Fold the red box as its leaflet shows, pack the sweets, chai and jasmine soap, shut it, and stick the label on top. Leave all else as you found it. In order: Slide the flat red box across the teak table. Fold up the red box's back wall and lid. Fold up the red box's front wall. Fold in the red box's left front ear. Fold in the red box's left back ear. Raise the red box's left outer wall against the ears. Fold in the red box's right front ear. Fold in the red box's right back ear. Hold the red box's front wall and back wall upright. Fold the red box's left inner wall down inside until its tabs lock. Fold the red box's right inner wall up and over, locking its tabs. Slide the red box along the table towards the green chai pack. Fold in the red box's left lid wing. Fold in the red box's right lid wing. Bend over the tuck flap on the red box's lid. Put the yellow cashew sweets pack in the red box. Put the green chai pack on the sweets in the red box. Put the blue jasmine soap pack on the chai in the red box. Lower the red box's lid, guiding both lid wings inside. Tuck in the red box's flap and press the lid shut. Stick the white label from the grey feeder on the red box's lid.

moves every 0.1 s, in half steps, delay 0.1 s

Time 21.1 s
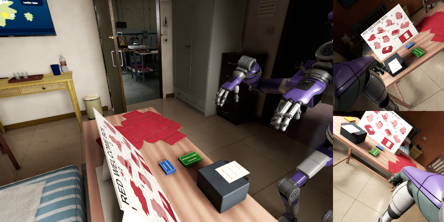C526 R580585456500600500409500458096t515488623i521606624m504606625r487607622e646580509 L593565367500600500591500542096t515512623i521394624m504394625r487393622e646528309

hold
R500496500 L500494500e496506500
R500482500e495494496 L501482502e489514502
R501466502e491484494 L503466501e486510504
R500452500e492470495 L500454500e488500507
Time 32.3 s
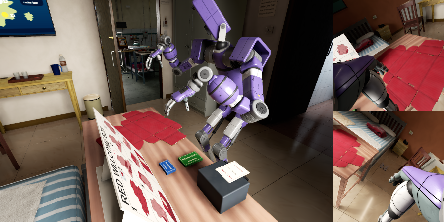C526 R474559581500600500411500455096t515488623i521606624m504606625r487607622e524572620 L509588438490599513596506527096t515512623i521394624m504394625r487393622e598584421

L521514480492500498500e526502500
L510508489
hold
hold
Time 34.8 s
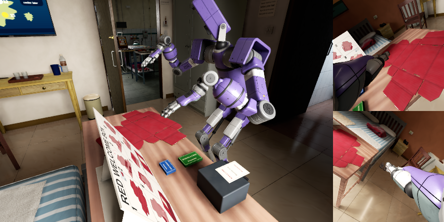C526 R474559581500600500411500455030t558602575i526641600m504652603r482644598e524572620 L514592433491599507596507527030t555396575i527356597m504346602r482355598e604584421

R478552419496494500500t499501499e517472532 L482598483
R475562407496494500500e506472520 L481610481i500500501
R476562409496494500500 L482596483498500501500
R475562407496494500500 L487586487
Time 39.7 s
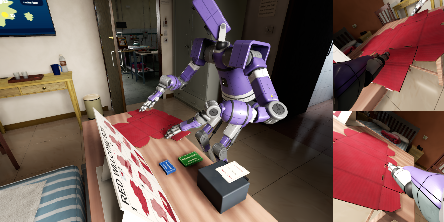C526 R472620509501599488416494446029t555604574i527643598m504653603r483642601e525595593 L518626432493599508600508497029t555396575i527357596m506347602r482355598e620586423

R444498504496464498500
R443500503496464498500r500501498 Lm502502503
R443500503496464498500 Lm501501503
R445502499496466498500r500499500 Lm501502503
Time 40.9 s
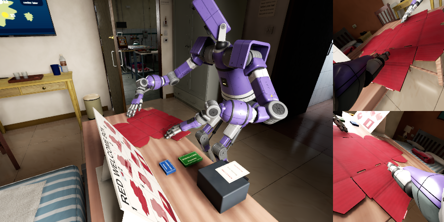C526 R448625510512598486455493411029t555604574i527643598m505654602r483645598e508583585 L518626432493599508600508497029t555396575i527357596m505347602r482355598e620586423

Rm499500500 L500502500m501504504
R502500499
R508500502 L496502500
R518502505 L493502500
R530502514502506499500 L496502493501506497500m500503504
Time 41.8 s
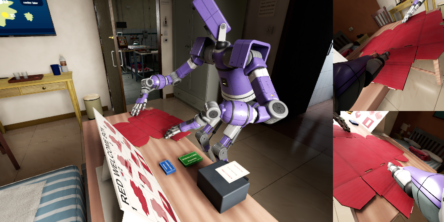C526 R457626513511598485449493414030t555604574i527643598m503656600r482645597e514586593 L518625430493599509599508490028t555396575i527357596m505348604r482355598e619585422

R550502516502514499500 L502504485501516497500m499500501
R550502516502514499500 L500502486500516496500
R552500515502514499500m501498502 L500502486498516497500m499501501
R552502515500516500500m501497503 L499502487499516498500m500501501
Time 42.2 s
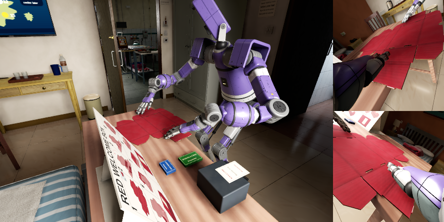C526 R467626516509598484439493421030t555604574i527643598m504656599r482645597e522587602 L518626427494599510597508479029t555396575i527357596m504346602r482355598e617583420

R548502512499514498500m501496504r501499502 L500502488501516497500m500502502
R531502509499508498500m501496504 L500502493501510497500m500501500
Rm500496504
R503502501502500499500m500496504r501497503 Lm501500499
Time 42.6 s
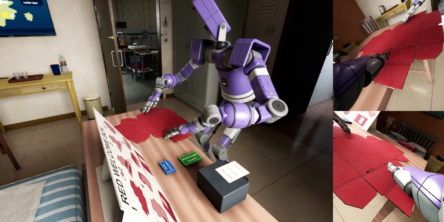C526 R476625519508598482432492427030t555604574i527643598m505654600r482647596e529588608 L518625425495599510595508469029t555396575i527357596m504348604r482355598e615581418

Rm500497503r500496504
Rr500497502 Lm501500498
R497504499m499498503r500498502 Lm501499498
R485504495 L498504501m501499498
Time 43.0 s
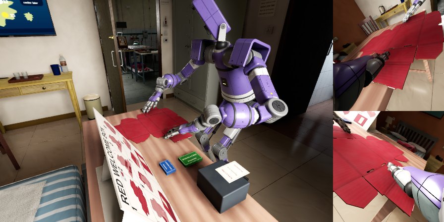C526 R476625519507598482432492427029t555604574i527643598m505653601r482645596e529588608 L518625425495599510595508469029t555396575i527357596m504348604r482355598e615581418

R476502492r500498503 L494504501499502498500m501499497
R494502494502504499500m498497504 L496504498499506498500m501499497
R519504500502508499500r500501500 L503504493501508497500m501498495
R523502502r500501499 Lm501497494
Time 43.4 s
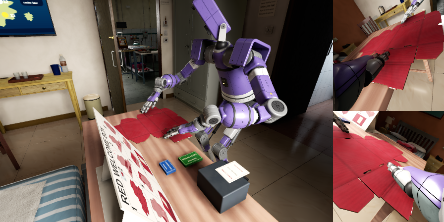C526 R474625518507598482432492427029t555604574i527643598m506653602r483644599e528589606 L517625425495599510595508468029t555396575i527357596m504348604r482355598e614582418

Rr500501499 Lm501497493
Rm500497504 L500498500499502498500m501499498
Lm500502503
Rm501496504 L499500498
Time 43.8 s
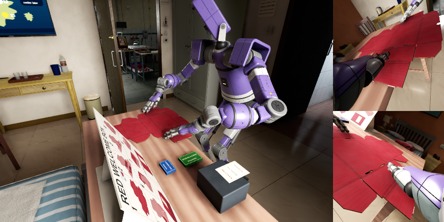C526 R477625518506598482429492430030t555604574i527643598m503654601r482646597e530589607 L518626424496599511593507465031t555396575i527357596m505344596r482355597e614581418

Rm501493507 Lm499502504
Rm501494505 Lm499503504
R503504501501500497500m501497503 L501500502m499503504
R511504507m501497503 L505500504m500501502
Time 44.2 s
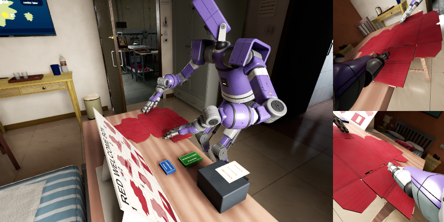C526 R477625518506598482429492430029t555604574i527643598m504653602r482646597e529589607 L518626424496599510593507465030t555396575i527357596m505346601r482355597e614581418

R521502511 L509502504m500502503
R517502508 Lm501501502
Rm501495505 Lm501502503
Lm501502502
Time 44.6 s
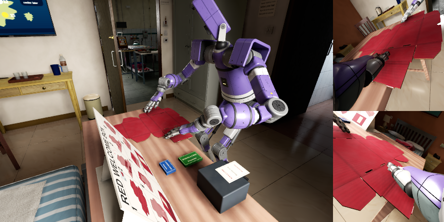C526 R479625519507598482429492430030t555604574i527643598m504654601r482646597e531589609 L519626424496599510593507465030t555396575i527357596m503345601r482355597e615581418

Lm501503504
R498496501m501495506 L500498504
R483474506501500502500 L496478517498496504500m501503503
R460452511501500506500m501495506 L492462536495492510500m502505505
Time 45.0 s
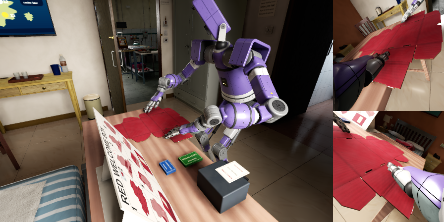C526 R479625519507598482429492430029t555604574i527643598m504654601r482646597e531589609 L519626424496599511593507465030t555396575i527357596m503346601r482355597e615581418

R430460509501498513500m500500501 L484476564493488519500m501501500
R407482502502498518500m500503497 L479502591492484524500m500496495
R395500498501498521500m499503496 L474518606490482530500
R395506498500498523500 L473518607489482531500
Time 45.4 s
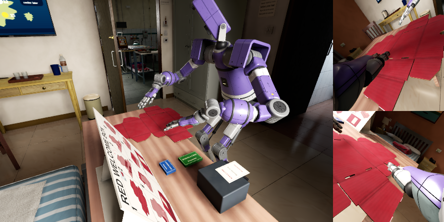C526 R466619521499599483431488429028t555604574i527643598m505651605r482646597e525586607 L515622437484599505595517473027t555396575i527357596m505352608r482355597e619584421

R394512493502498525500 L470520611489482531500
R397518487502500525500m500501499 L468520607489480531500
R401528477502500525500 L464520605487480532500
R406538471502498525500 L465520602487480532500
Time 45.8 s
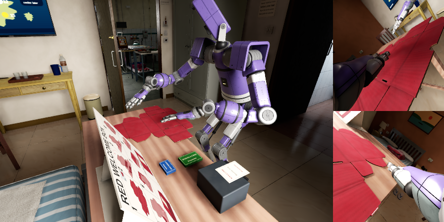C526 R444621520484597484434478428029t555604574i527643598m504653602r482646597e518586599 L509625459463593495592536484028t555396575i527357596m505350606r482355597e621601443

R413546463500498526500 L468520596488482529500
R418548459500498526500 L467524591488484526500e499520656
R449534471 L471526577490486522500e494504638
L476526560493488519500e495494612
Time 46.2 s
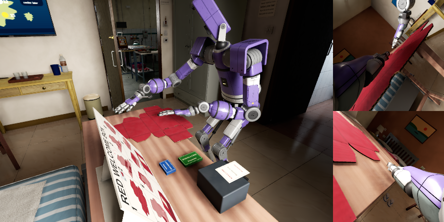C526 R425629513468594484440468427029t555604574i527643598m504653602r482646597e512587584 L501629478446582482584553492028t555396575i527357596m505350606r482355597e621610477

R499502498 L488530534e495494564
L496532512498498504500e497498518
L500522500e500500496
Le500500496
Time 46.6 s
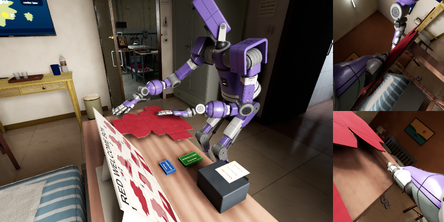C526 R422631512466593485441466427029t555604574i527643598m504653602r482646597e511587582 L498635486441577477580560495027t555396574i527357596m505350606r482355597e620610492

Lm500497496
L501504497t501501501m500497495
R501500494 Lt502501501m500497495
R511502465 Lm500497495
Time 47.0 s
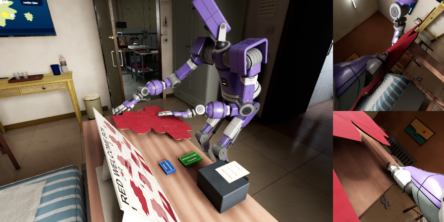C526 R422631511466593485441466427029t555604574i527643598m504653602r482646597e511587582 L498636487440577477579560495028t554395574i527357596m504349605r482355597e620610492

R523502431 Lt502501501m500497495
R531502410 L503500498504500488500t503502501m501497494
R528500416 L507498500510500478500m501497494
R518502446 L508498502512500471500i500500501m500498495
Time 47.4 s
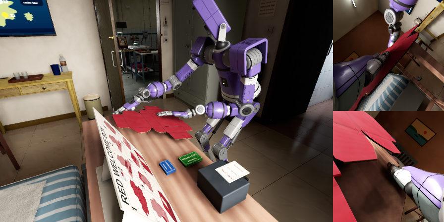C526 R426631500466593485441466427029t555604574i527643598m504653602r482646597e512590574 L498635487442578478581559496028t555396574i527356596m504347603r482355597e620610490

R505498478501498502500 L510500505513500468500i500501502m500499497e475506452
R490482492503484505500 L510504505513502468500i500501502e470506445
R479464489505470508500i500501498 L509506504512502471500t500501501m501501499e469504446
R478448490505462511500 L508510502508500479500i502502503e476502465
